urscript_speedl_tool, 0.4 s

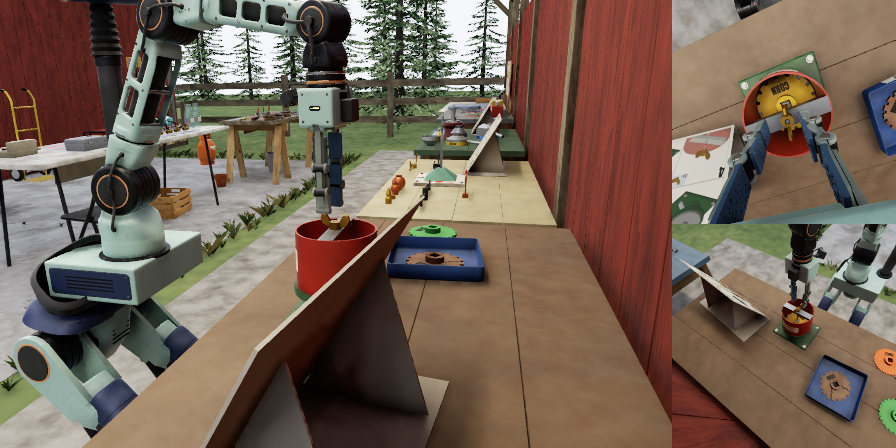R -16 200 881, 1 100 0, 37 0 93, 42. Base. Camera 417, -1 27 96, 100 2 0

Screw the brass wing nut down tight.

speedl(in_tool([-0.014, 0.006, 0.000, 0.00, 0.00, 0.00]), a=5)
rq_move(178)
set_base([0.000, 0.000, 0.000])
